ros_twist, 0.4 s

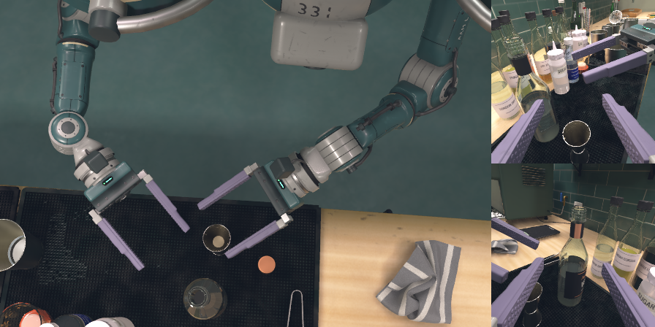R 465 -225 194, 69 69 -21, 71 -71 0, 80. L 430 -134 183, 54 -77 -34, -82 -57 0, 80. Camera 556 -75 1015, -27 -3 -96, -8 100 -1

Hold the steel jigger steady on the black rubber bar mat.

right_twist: {linear: {x: 0.000, y: 0.000, z: -0.087}, angular: {x: 0.00, y: 0.00, z: 0.00}}
right_gripper: {position: 0.080}
left_twist: {linear: {x: 0.000, y: 0.000, z: -0.084}, angular: {x: 0.00, y: 0.00, z: 0.00}}
left_gripper: {position: 0.080}
